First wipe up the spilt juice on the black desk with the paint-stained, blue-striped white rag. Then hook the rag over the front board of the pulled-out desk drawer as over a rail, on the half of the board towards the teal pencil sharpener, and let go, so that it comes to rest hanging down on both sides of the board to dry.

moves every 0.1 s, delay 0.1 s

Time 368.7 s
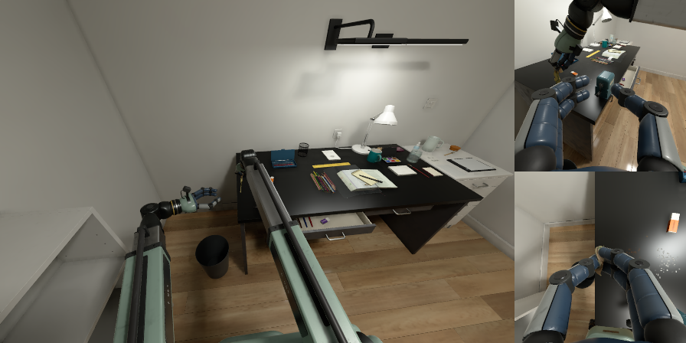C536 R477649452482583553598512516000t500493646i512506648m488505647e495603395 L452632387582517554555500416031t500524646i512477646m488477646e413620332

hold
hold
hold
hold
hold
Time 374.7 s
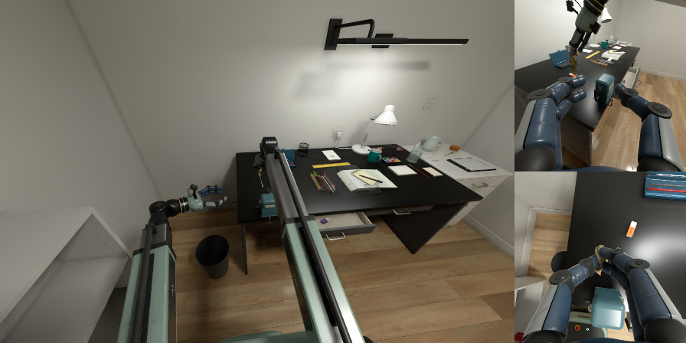C536 R505638451486586548596500528000t500493646i512506648m488505647e515590397 L460633392582517554555500416040t500529646i512472646m488472646e418621334

R556481494499493492500 L555502527
R555479489498492493500 L556503528501499499500
R554478485497491494500 L556503528
R552477480495489494500 L555503528501499499500
R549476476494489494500 L555502528501499499500
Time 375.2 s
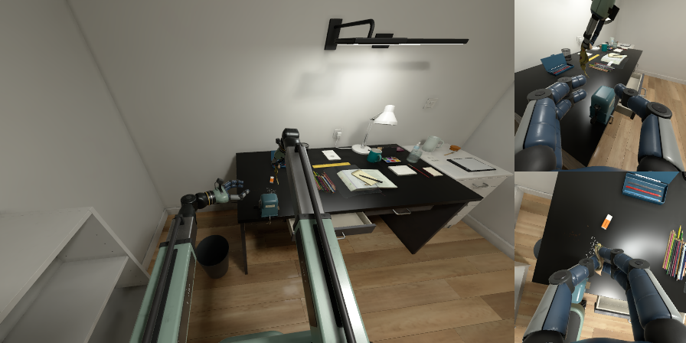C536 R529629447490589544591491539000t500493646i512506648m488505647e534582396 L484634404582515555556500417040t500529646i512472646m488472646e436623344

R546477473494489495500 L555502528501499498500
R542478474495490495500 L555502527
R534482478496491496500 L555502527501499499500
R525486483497493497500 L555502528501498499500
R514491490 L556503528
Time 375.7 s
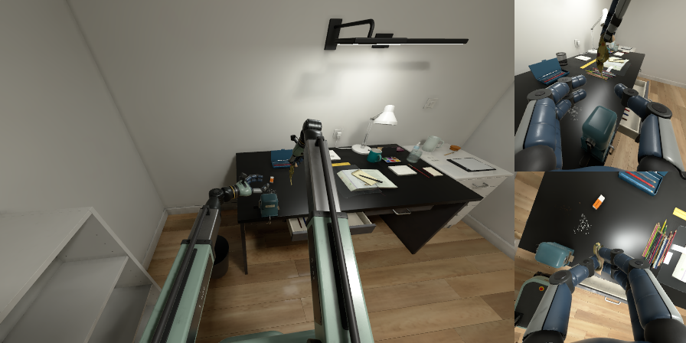C536 R547621437490593536583488554000t500493646i512505648m488505647e550572391 L508635416582513556556500417040t500529646i512472646m488472646e455625356

L555503528
R501498499 L553502526501499499500
L549502525
L540501520501499499500
L529501515
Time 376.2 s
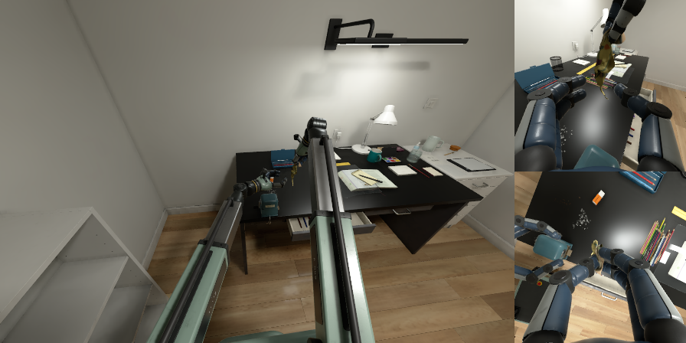C536 R550619435490593535582488556000t500493646i512505648m488505647e553570390 L531637428581511557558500418040t500529646i512472646m488472646e475627367

L516500507
L506500503500500499500
L501499500
hold
hold
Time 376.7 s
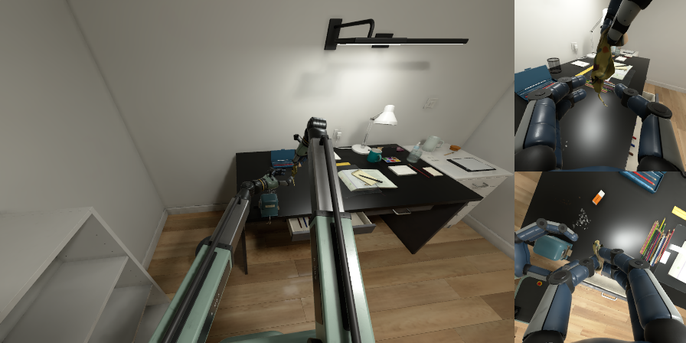C536 R550619435490593535582488556000t500493646i512505648m488505647e553570390 L537637431581510558558500418040t500529646i512472646m488472646e482628372

hold
hold
hold
hold
hold
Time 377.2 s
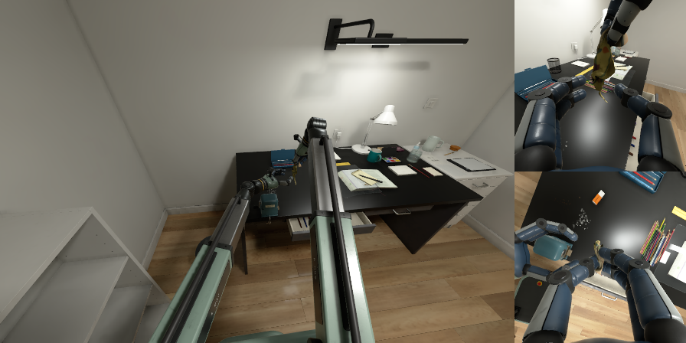C536 R550619435490593535582488556000t500493646i512505648m488505647e553570390 L537637431581510558558500418040t500529646i512472646m488472646e481628371

hold
hold
hold
hold
hold
